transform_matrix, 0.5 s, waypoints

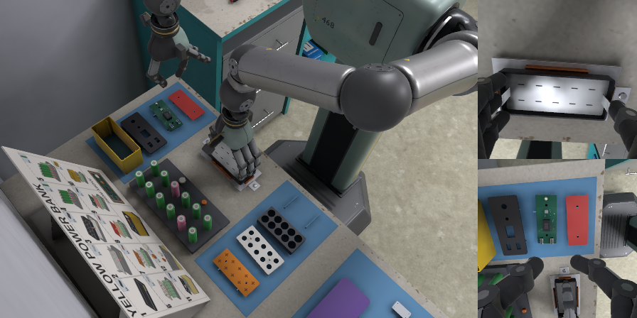R 437 -261 158, 0 1 -100, -100 0 0, 28, tips 0 -24 145, 23 99 132, 0 22 147, -23 99 132. L 427 -54 38, 2 0 -100, -1 -100 0, 112, tips 0 64 145, 23 -61 147, 0 -66 146, -23 -61 147. Base. Camera 853 336 968, -40 -34 -85, -72 69 6
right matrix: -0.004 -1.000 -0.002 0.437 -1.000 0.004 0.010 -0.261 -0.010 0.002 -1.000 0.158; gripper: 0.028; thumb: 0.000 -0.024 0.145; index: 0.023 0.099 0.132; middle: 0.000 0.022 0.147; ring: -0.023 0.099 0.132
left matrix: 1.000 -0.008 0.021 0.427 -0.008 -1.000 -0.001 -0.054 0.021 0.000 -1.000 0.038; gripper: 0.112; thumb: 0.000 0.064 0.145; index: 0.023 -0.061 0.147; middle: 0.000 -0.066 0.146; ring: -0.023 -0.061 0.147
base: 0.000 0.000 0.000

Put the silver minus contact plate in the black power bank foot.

right thumb: 0.000 -0.024 0.146; index: 0.023 0.102 0.129; middle: 0.000 0.022 0.146; ring: -0.023 0.102 0.129
left matrix: 1.000 -0.004 0.021 0.428 -0.004 -1.000 0.000 -0.053 0.021 0.000 -1.000 0.050; gripper: 0.118; thumb: 0.000 0.067 0.145; index: 0.023 -0.064 0.147; middle: 0.000 -0.067 0.146; ring: -0.023 -0.064 0.147
